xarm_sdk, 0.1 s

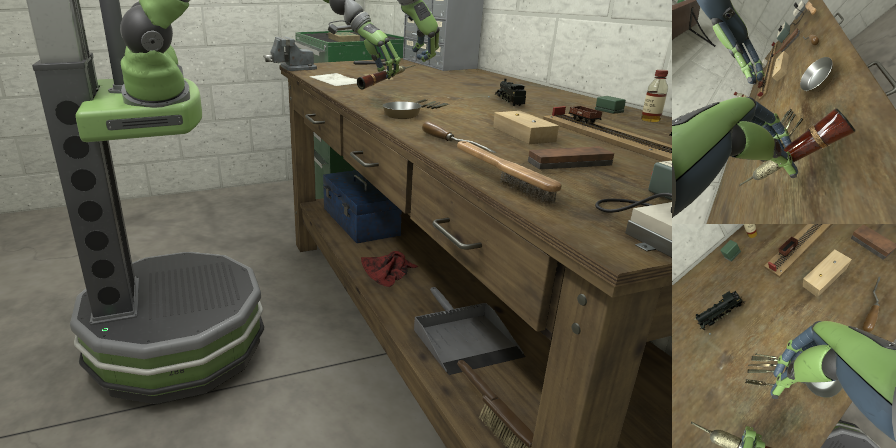R 765 -309 1062, 19 63 -76, 38 -76 -53, 12, tips 15 28 147, 23 55 144, 6 54 144. L 732 -149 979, 35 1 -94, -34 93 -12, 23, tips 14 -24 147, 23 -62 144, 6 -62 144. Camera 90 -1688 1230, 27 87 -41, 95 -30 -1
right.set_servo_cartesian([764.6, -308.7, 1062.0, -144.8, -22.3, 11.8])
right.set_gripper_position(85)
right.move_thumb(15.3, 27.7, 146.8)
right.move_index(22.8, 54.7, 143.8)
right.move_middle(6.0, 54.5, 144.0)
left.set_servo_cartesian([731.8, -149.1, 979.3, -172.9, 19.0, -157.5])
left.set_gripper_position(166)
left.move_thumb(14.4, -23.7, 147.4)
left.move_index(22.8, -61.6, 143.8)
left.move_middle(5.5, -62.1, 144.0)

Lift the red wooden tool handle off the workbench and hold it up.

right.set_servo_cartesian([758.3, -252.4, 1080.2, -144.9, -22.2, 11.8])
right.set_gripper_position(88)
right.move_thumb(15.3, 27.4, 146.8)
right.move_index(22.8, 54.9, 143.9)
right.move_middle(6.0, 54.7, 144.1)
left.set_servo_cartesian([708.1, -140.7, 991.2, -168.5, 24.0, -161.3])
left.set_gripper_position(59)
left.move_thumb(16.1, -46.2, 146.1)
left.move_index(20.8, -45.9, 138.1)
left.move_middle(5.3, -52.5, 139.7)
